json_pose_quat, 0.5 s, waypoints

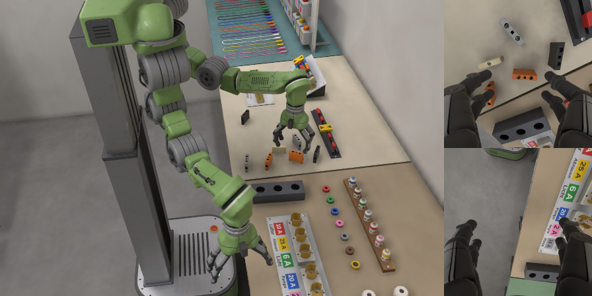R 221 -562 142, 0 0 -100, 98 22 0, 126, tips 18 -74 147, 18 74 147, -18 74 147, -18 -74 147. L 468 -55 83, 0 1 -100, 85 -52 -1, 84, tips 19 50 147, 18 -50 147, -18 -49 147, -18 50 147. Base. Camera 190 -1174 1057, 2 76 -65, 99 -8 -7
{"right": {"position": [0.221, -0.562, 0.142], "rotation": [0.001, -0.626, -0.780, -0.001], "gripper": 0.126, "thumb": [0.018, -0.074, 0.147], "index": [0.018, 0.074, 0.147], "middle": [-0.018, 0.074, 0.147], "ring": [-0.018, -0.074, 0.147]}, "left": {"position": [0.468, -0.055, 0.083], "rotation": [0.007, -0.872, -0.490, -0.004], "gripper": 0.084, "thumb": [0.019, 0.050, 0.147], "index": [0.018, -0.050, 0.147], "middle": [-0.018, -0.049, 0.147], "ring": [-0.018, 0.050, 0.147]}, "base": [0.000, 0.000, 0.000]}

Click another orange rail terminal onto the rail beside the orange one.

{"right": {"position": [0.220, -0.561, 0.142], "rotation": [0.001, -0.626, -0.780, -0.002]}, "left": {"position": [0.471, -0.077, 0.076], "rotation": [-0.001, -0.874, -0.485, -0.001], "index": [0.018, -0.051, 0.146]}}
